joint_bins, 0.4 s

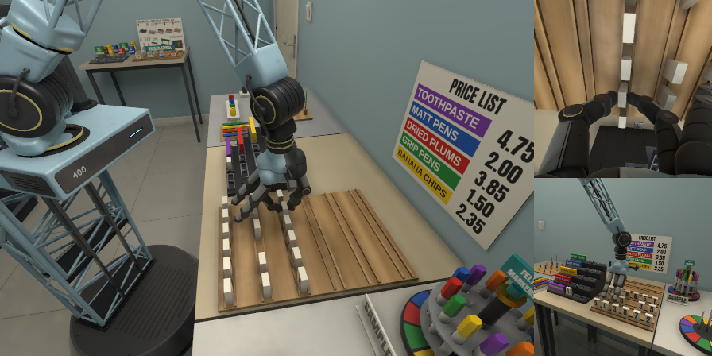R joints -30 37 -28 117 36 31 131, 642 75 58, 5 2 -100, -91 -41 -5, 11, tips 0 -19 176, 30 121 160, 0 15 178, -30 124 158. Torso joints 546. Base. Camera 748 -404 525, -23 76 -61, 96 27 -3

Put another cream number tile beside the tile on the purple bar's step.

121 120 121 130 122 135 134 0 128 132 126 128 118 136 128 123 126 128 120 134 128 128 128 128
